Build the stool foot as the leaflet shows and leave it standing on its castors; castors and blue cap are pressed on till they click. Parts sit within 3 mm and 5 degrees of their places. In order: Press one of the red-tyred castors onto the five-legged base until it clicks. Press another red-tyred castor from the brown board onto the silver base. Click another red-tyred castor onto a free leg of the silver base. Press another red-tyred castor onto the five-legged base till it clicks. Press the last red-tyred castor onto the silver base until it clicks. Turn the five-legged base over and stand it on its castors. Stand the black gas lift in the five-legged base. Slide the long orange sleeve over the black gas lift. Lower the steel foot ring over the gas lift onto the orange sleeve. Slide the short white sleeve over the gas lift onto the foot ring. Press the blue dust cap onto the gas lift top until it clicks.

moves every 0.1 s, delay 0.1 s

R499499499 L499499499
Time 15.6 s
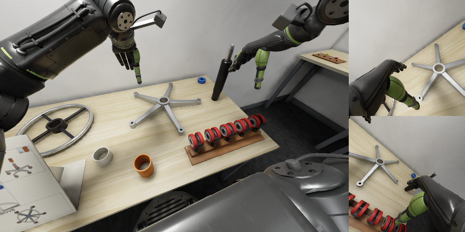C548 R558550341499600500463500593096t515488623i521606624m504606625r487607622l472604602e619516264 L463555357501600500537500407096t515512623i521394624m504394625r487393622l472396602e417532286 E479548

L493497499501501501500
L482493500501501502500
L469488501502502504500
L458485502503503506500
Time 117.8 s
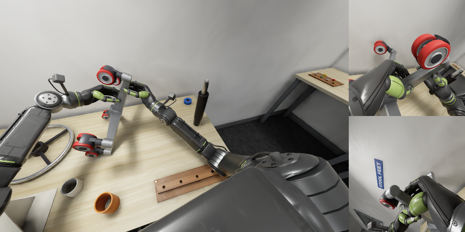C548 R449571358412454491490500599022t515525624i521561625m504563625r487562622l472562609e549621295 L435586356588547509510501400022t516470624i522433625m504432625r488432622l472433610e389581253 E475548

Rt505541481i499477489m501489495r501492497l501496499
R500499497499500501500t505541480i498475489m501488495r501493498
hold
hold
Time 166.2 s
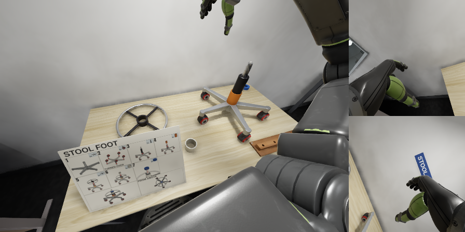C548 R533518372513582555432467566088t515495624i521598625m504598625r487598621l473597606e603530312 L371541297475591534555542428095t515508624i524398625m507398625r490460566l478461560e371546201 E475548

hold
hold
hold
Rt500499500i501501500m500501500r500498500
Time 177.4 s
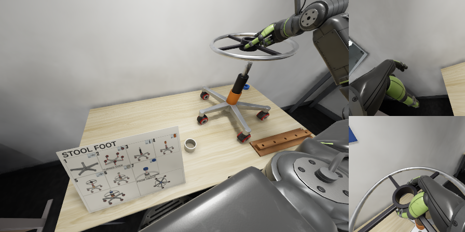C548 R588544398441567545560498580068t515508625i523592627m505590625r490543556l478542551e620548291 L370541296475591534555542428095t515508624i524398625m507398625r490460566l478461560e370546200 E475548

R515522499501502505500e508499483
R504513498e504502491
R498504498
hold
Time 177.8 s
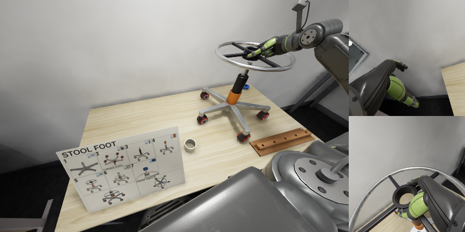C548 R592552399439564546561500579068t515508625i523592627m505590625r490543556l478542551e622548286 L370541296475591534555542428095t515508624i524398625m507398625r490460566l478461560e370546200 E475548

hold
hold
hold
hold
R498496497
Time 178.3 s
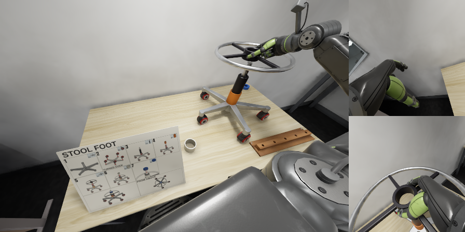C548 R592552399439564547561500579068t515508625i523592627m505590625r490543556l478542551e622548286 L370541296475591534555542428095t515508624i524398625m507398625r490460566l478461560e370546200 E475548

R497495497
R498495497
hold
hold
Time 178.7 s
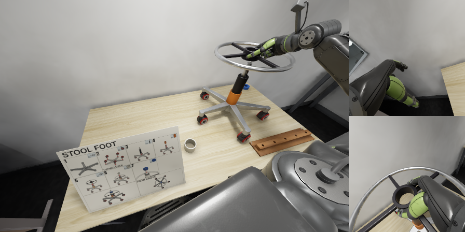C548 R591552398439564547561500579068t515508625i523592627m505590625r490543556l478542551e622548286 L370541296475591534555542428095t515508624i524398625m507398625r490460566l478461560e370546200 E475548

R504508494501500500500
R508521491502500500500
R507531493
R502534496
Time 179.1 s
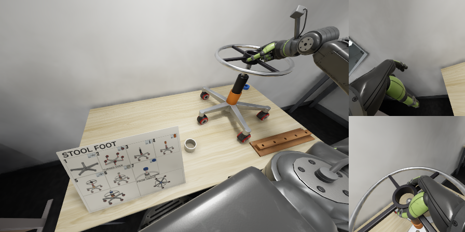C548 R594559397439564548561499579068t515508625i523592627m505590625r490543556l478542551e623547280 L370541296475591534555542428095t515508624i524398625m507398625r490460566l478461560e370546200 E475548

R499534498
R498528499
R500520498
R500516498
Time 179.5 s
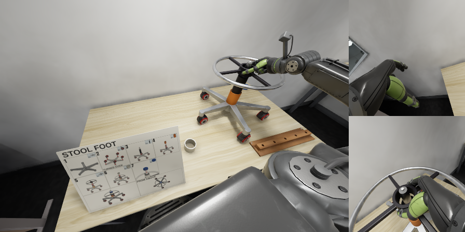C548 R594574397439563547561499579068t515508625i523592627m505590625r490543556l478542551e624546279 L370541296475591534555542428095t515508624i524398625m507398625r490460566l478461560e370546200 E475548

R500524498
R499538498
R499543498
R499541498t503534494i500492501m500478497
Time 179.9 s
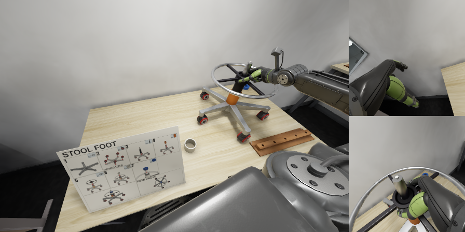C548 R594587397439563548561499579068t515508625i523593627m505590625r490543556l478542551e623546281 L370541296475591534555542428095t515508624i524398625m507398625r490460566l478461560e370546200 E475548

R499532497
R499519497500499499500
R499507498
R500500498
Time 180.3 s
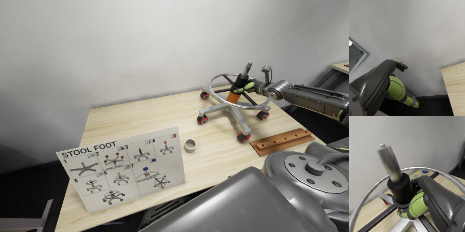C548 R594600396439564547561499580068t515508625i523593627m505590625r490543556l478542551e622548283 L370541296475591534555542428095t515508624i524398625m507398625r490460566l478461560e370546200 E475548

hold
hold
R499500498t501526497i500494501m500482498
Rt500509500i500498501m500494500
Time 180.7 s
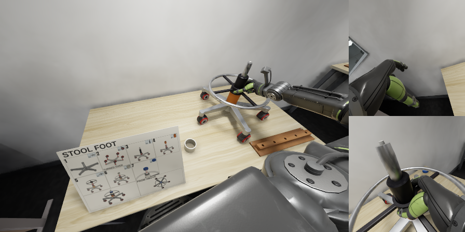C548 R594600397439564547560499580068t516508625i523593627m505590625r490543556l478542551e623548283 L370541296475591534555542428095t515508624i524398625m507398625r490460566l478461560e370546200 E475548

Rt500499500i500501500m500501500
Rt500497500i500502500m500503500
Rt500496500i499500500m500505500
Rt500489499i500505499m500506500r500498503l500499504
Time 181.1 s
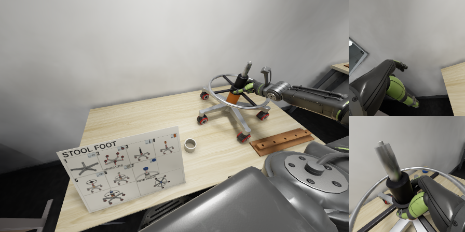C548 R594600397439563547561499580075t516505625i524598627m505593626r490543556l478542551e623548283 L370541296475591534555542428095t515508624i524398625m507398625r490460566l478461560e370546201 E475548

R500499498t499486499i500507498m501508500r500499503l500499503
R504492495t499487498i500508497m501509499r500498507l501498506
R509483492t500493499i500507498m501506500r500500504l500500503
R513474488t500498500i500503499r500500504l500501503e505493481
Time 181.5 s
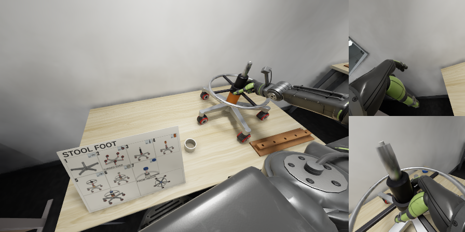C548 R595598395439564547561499580096t515490624i523604625m506603625r490541561l478540555e623546281 L370541296475591534555542428095t515508624i524398625m507398625r490460566l478461560e370546201 E475548

R516468486m500501500r500500502l500500502e505491477
R518465484i500499500r500500502
R516467485500500500500
R509479491i500498501r500499501l501500501
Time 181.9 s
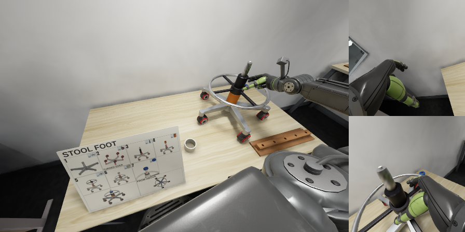C548 R603585390439564547561499579096t515489623i523606624m506604625r490541564l478540558e625542272 L370541297475591534555542428095t515508624i524398625m507398625r490460566l478461560e370546201 E475548

R502492497r500499501l501500501
hold
Rr500500501l500499501
hold
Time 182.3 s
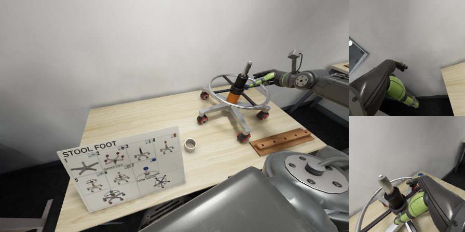C548 R604581388439564547561499579096t515489623i523604625m506604625r490540565l479540559e625542271 L370541297475591534555542428095t515508624i524398625m507398625r490460566l478461560e370546201 E475548

hold
R500500500
R500501501
hold
hold
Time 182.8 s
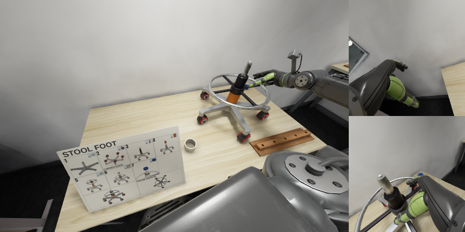C548 R604582389439564547561499579096t515489623i523604625m506604625r490540566l478539560e625542271 L370541297475591534555542428095t515508624i524398625m507398625r490460566l478461560e370546201 E475548

hold
B496501497
B485503489
B470507478
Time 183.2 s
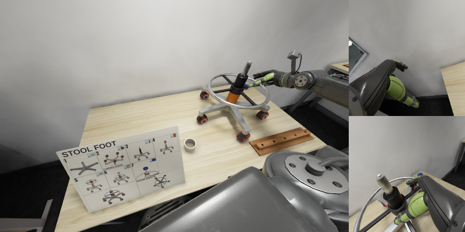C548 R604583388439564547561499580096t515489623i523604625m506604625r490540566l478539560e625542271 L370541296475591533555542427095t515508624i524398625m507398625r490460566l478461560e370546199 E475548

B458511469
B453513465
B456512468
B466508475
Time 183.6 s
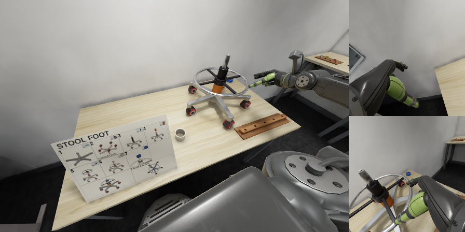C547 R604581388439563548561498579096t515489623i523604625m506604625r490540566l478539560e625542272 L370540296474590535555543428095t515508624i524398625m507398625r490460566l478461560e369546202 E475548

B481504486
hold
hold
hold
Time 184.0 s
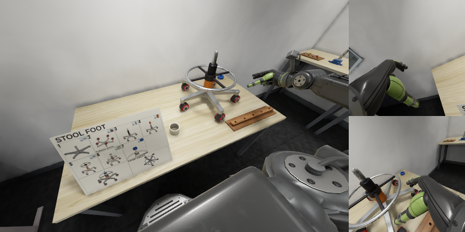C548 R604583389439564547561499580096t515489623i523604625m506604625r490540566l478539560e625542271 L370541297475591533555542427095t515508624i524398625m507398625r490460566l478461560e370546201 E475548

hold
hold
hold
hold
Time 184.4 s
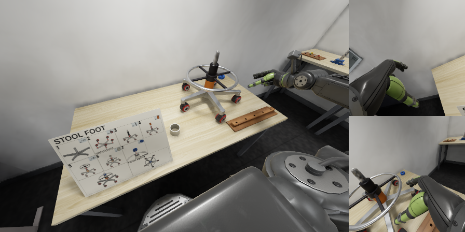C548 R604582389439564548561499579096t515489623i523604625m506604625r490540566l478539560e625542271 L370541297475591534555542428095t515508624i524398625m507398625r490460566l478461560e370546201 E475548

hold
hold
hold
R491503492501499500500t500502501i500498501m500498500
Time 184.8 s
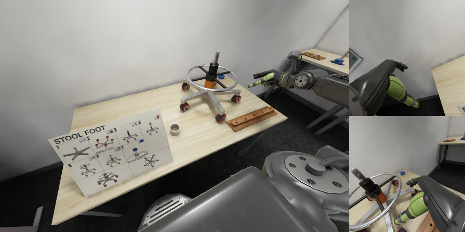C548 R604582389439564547561499579096t515489623i523604625m506604625r490540566l478539560e625542271 L370541296475591534555542428095t515508624i524398625m507398625r490460566l478461560e370546201 E475548

R481509484501497500500
R472515477501495500500
R465519474502492500500
R460522475502490500500
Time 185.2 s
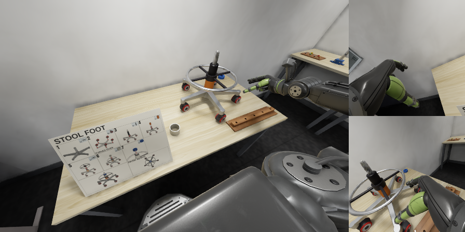C548 R593588380436563544555497584095t515491624i523601626m506603625r490540566l478539560e626539267 L370541297475591534555542428095t515508624i524398625m507398625r490460566l478461560e370546201 E475548

R459522477502489500500
R458524480502487500500
R457525483502485500500
R456526485501484500500
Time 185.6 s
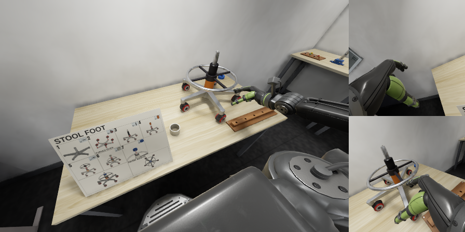C548 R575599370428561533538494592095t515492624i523601626m506603625r490540566l478539560e626545266 L370541297475591534555542428095t515508624i524398625m507398625r490460566l478461560e370546201 E475548

R456526487501484500500
R456526490502483500500
R455526492502482500500
R456527494501482499500
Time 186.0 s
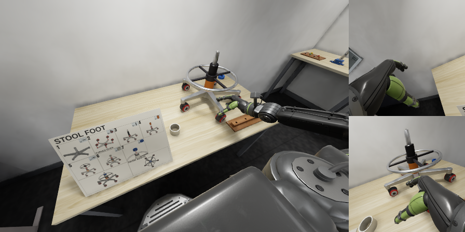C548 R556610365422561516514492599095t515492624i523601626m506603625r490540566l478539560e625549277 L370541297475591534555542428095t515508624i524398625m507398625r490460566l478461560e370546201 E475548

R456526496500482499500
R456525498500482500500
R455526499499482500500
R454525500499483499500
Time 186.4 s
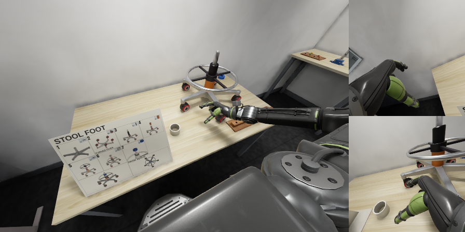C548 R537622363421561494486492599095t515492624i523601626m506603625r490540566l478539560e618554295 L370541297475591534555542428095t515508624i524398625m507398625r490460566l478461560e370546201 E475548

R453524501499485499500
R453522501498487499500
R455519500496490498500
R464513499496495498500
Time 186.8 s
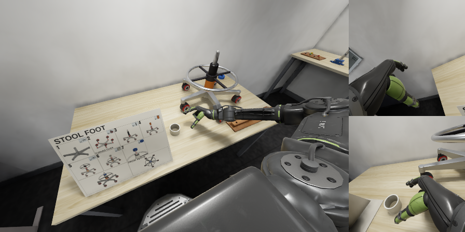C548 R517632362425561476467496594095t515492624i523601626m506603625r490540566l478539560e607562310 L370541296475591534555542428095t515508624i524398625m507398625r490460566l478461560e370546201 E475548

R474508498496499498500
R487504498
hold
hold
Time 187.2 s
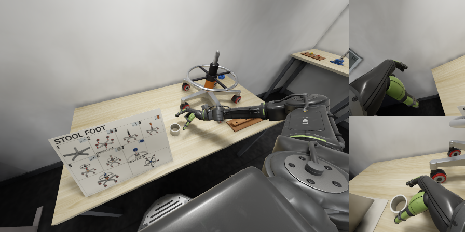C548 R510635362426562473466500594095t515492624i523601626m506603625r490540566l478539560e603564314 L370541296475591534555542428095t515508624i524398625m507398625r490460566l478461560e370546201 E475548

hold
hold
hold
R493510495t500505500i500499499m500495500
R485520491
